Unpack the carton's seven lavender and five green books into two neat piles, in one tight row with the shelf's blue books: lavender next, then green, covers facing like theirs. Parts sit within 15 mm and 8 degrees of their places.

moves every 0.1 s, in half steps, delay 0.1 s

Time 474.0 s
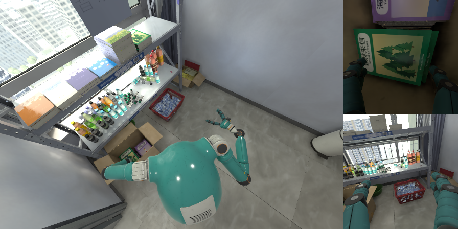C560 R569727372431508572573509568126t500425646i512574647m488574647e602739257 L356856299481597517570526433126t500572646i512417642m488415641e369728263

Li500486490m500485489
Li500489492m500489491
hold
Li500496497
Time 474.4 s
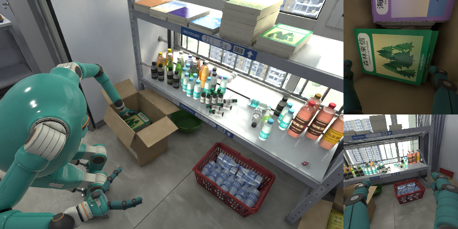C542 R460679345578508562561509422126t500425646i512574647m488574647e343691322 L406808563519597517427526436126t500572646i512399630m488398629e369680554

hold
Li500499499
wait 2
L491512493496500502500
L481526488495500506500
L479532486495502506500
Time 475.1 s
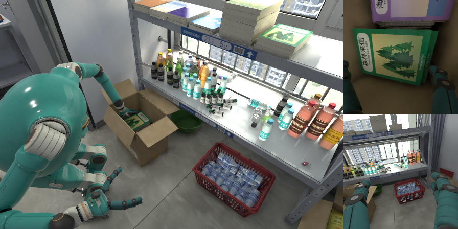C542 R460679345578508562561509422126t500425646i512574647m488574647e343691322 L405809562518597516427524436126t500572646i512397628m488397628e370681553

L481532486495502506500
L488540495497500506500
L496550498496500504500
L498550500496500504500
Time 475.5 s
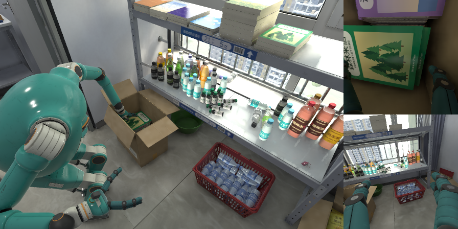C542 R460679345578508562561509422126t500425646i512574647m488574647e343691322 L401816560514598512426519436126t500570646i512397628m488397628e374686550

L502542502
L510522505502500498500
L517504511504500496500
L517496517506500496500
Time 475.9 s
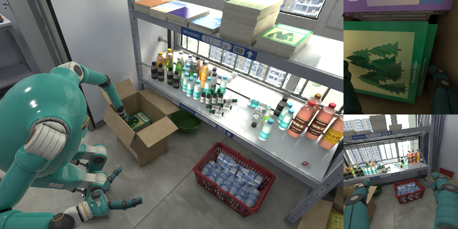C542 R460679345578508562561509422126t500425646i512574647m488574647e343691321 L402825561513598511426518436126t500572646i512397628m488397628e381694542

L523494516505500494500
L526492522505500492500
L528490524507500491500
L528490524507500491500
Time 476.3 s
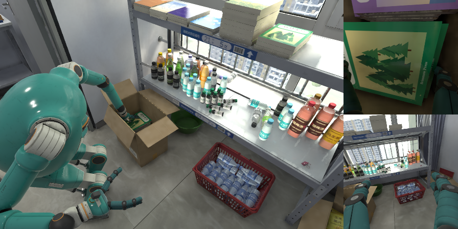C542 R460679345578508562561509422126t500425646i512574647m488574647e343691321 L406824564517598514426522436126t500579643i512397628m488397628e380695542

L526490522505500494500
L519492516504500496500
L515494515504500496500
L513494513
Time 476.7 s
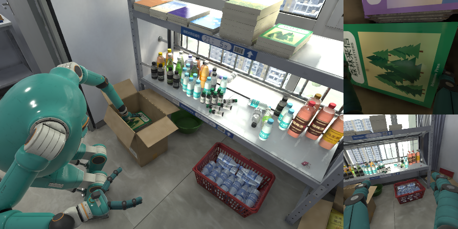C542 R460679345578508562561509422126t500425646i512574647m488574647e343691321 L409823566520596517427527437126t500584640i512397628m488397628e378696542

hold
L509492507
L485480487500500500500e466480523
L465468471e441468535
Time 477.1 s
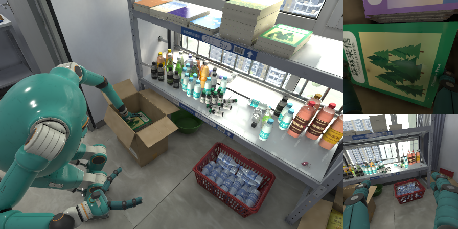C542 R460679345578508562561509422126t500425646i512574647m488574647e343691322 L409823566521596518427527437126t500584640i512397628m488397628e376696542

L474476476
L491492491
hold
L500500500
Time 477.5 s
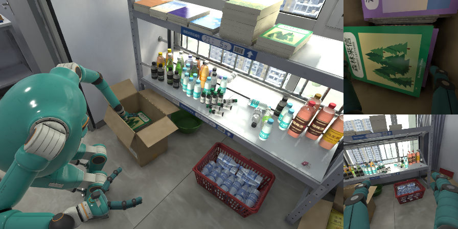C542 R460679345578508562561509422126t500425646i512574647m488574647e343691322 L404818562520596518427527437126t500572645i512397628m488397628e368691547

Lt500499500i500528517m500528517
Lt500498500i500534519m500534519
Lt500498500
Lt500498500i500516505m500516505
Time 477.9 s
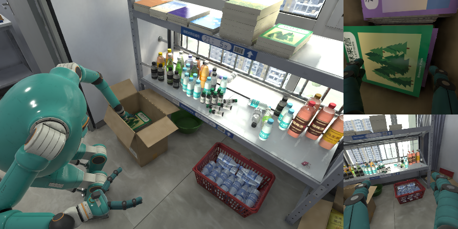C542 R460679345578508562561509422126t500425646i512574647m488574647e343691322 L404818562520596518427527437126t500571646i512422644m488422644e368691547

Li500508502m500508502
Lt500499500i500504500
Lt500500501i500502501m500503501
Lt500489503i500510502m500510502
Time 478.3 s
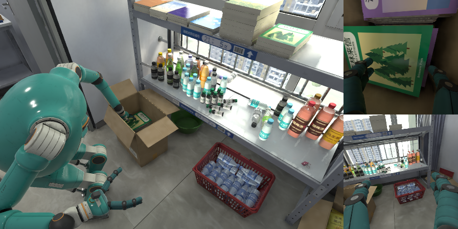C542 R460679345578508562561509422126t500425646i512574647m488574647e343691322 L404818562520596518427527437119t500569646i512433647m488433647e368691547

Lt500498500i500501500m500501500
Lt500489502i500509502m500508502
Lt500504498i500496499m500496499
hold
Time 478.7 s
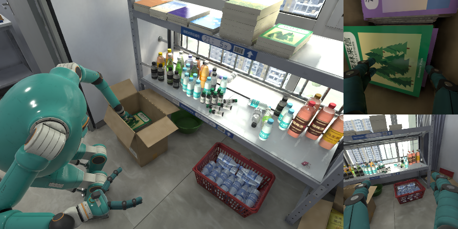C542 R460679345578508562561509422126t500425646i512574647m488574647e343691322 L404818562520596518427527437105t500561648i512439648m488439648e368691547

hold
Li500497499m500497499
hold
L502502502
L511510509502500498500
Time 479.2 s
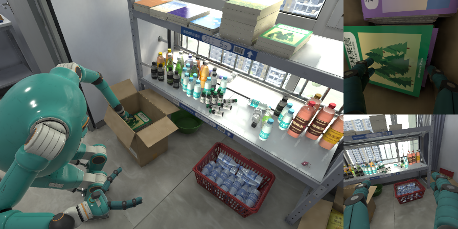C542 R460679345578508562561509422126t500425646i512574647m488574647e343691322 L404818562520596518427527437115t500567646i512434647m488435647e368691547

L521518516504500496500
L526512518507500491500
L528500522509500487500
L520496518507500491500t500491503
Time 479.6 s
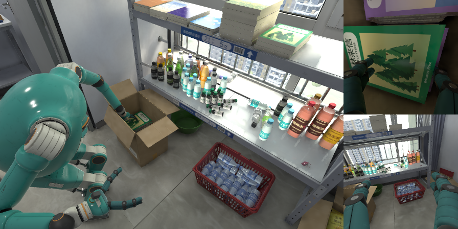C542 R460679345578508562561509422126t500425646i512574647m488574647e343691322 L407821565523595520428531438123t500575643i512434647m488434647e369695544

Lt500485505
L513496511t500481506
L513494511t500477507
L513494511t500475507
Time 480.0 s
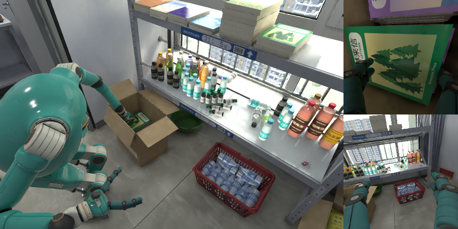C542 R460679345578508562561509422126t500425646i512574647m488574647e343691322 L408820566525594522429533438126t500581641i512434647m488434647e368695543

Lt500473507
Lt500471507
Lt500469507
L515492515505500494500t500468507
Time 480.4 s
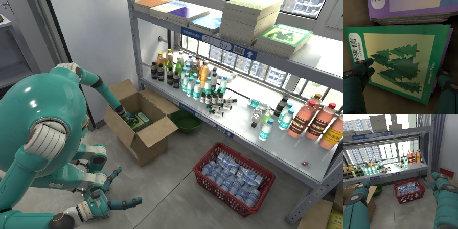C542 R460679345578508562561509422126t500425646i512574647m488574647e343691322 L408820565525594522428533438126t500578642i512434647m488434647e367695544

L517482515t500466506
L515474515507500491500t500464506
L517476515t500462506
L515484513t500458507
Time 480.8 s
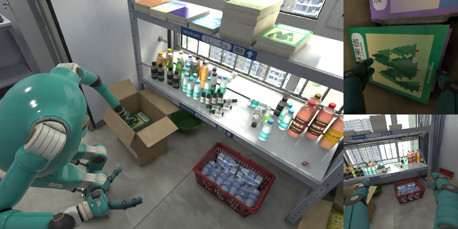C542 R460679345578508562561509422126t500425646i512574647m488574647e343691322 L408818565527594523429535439126t500579641i512434647m488434647e364694545

L515474511505500494500t500456507
L515458513t500455507
L515448513507500491500t500454506
L522442518509500489500
